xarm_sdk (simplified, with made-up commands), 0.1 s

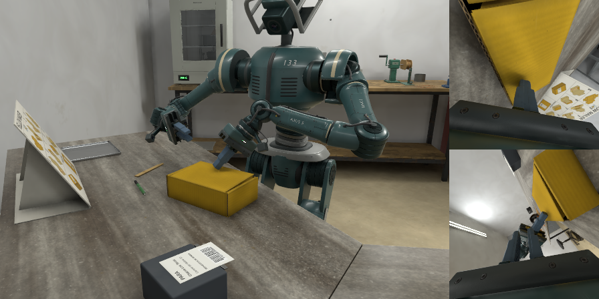R 422 -146 163, 37 93 -10, -32 2 -95, 16. L 438 -15 93, 42 -49 -76, 75 -28 59, 0. Base. Camera 1287 605 466, -78 -55 -30, -57 82 -1
right.set_servo_cartesian([422.3, -146.1, 163.4, -96.1, 17.6, -23.4])
right.set_gripper_position(121)
left.set_servo_cartesian([438.5, -14.6, 93.3, 142.1, 14.6, 58.5])
left.set_gripper_position(0)
base.move(0.0, 0.0, 0.0)

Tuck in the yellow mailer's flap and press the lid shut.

right.set_servo_cartesian([422.7, -146.2, 162.7, -96.0, 17.5, -23.4])
left.set_servo_cartesian([438.5, -14.6, 85.3, 142.2, 14.7, 58.5])
base.move(0.1, 0.2, 0.0)
